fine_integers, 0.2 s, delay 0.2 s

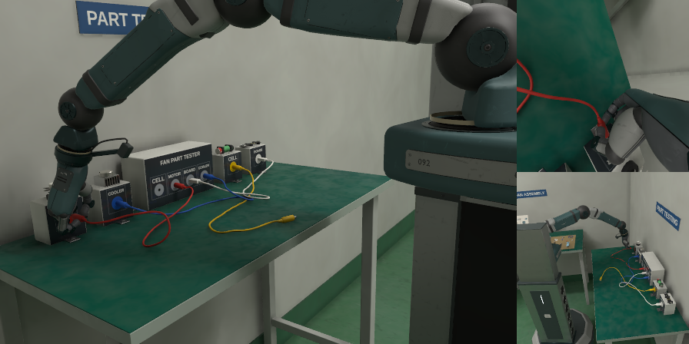R 367 -633 849, -42 -49 -76, 81 18 -56, 2, tips 18 34 106, 18 58 107, 7 45 62. Base. Camera 734 239 1148, -69 -69 -24, -70 71 -3
36664,-63258,84878,-16632,-23681,10535,223,1796,3430,10626,1842,5795,10718,659,4512,6248,0,0,0

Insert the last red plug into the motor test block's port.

36777,-64589,83693,-16478,-23737,10496,0,1886,4135,10274,1993,5145,10418,661,4514,6239,-1,-1,-1
